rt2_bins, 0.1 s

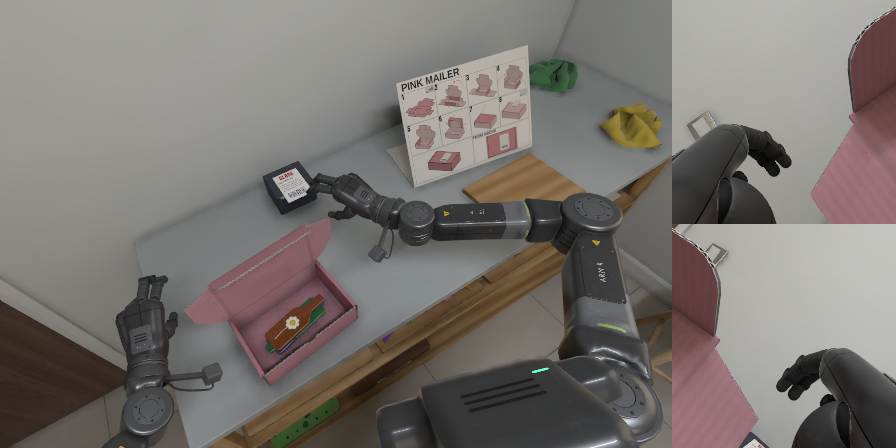R 660 -194 944, 74 27 -62, 58 21 79, 60, tips 15 10 124, 24 84 125, 7 84 125, -10 40 66, -21 39 59. L 660 186 944, 74 -27 -62, -58 21 -79, 60, tips 15 -9 124, 24 -85 125, 6 -84 125, -10 -40 66, -21 -39 59. Base. Camera 176 82 1561, 53 -33 -78, -61 -79 -8

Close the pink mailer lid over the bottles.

0 127 136 129 128 128 128 97 128 128 128 128 128 128 128 128 128 128 128 128 128 128 128 127 119 129 128 128 128 94 128 128 128 128 128 128 128 128 128 128 128 128 128 128 128 128 128 128
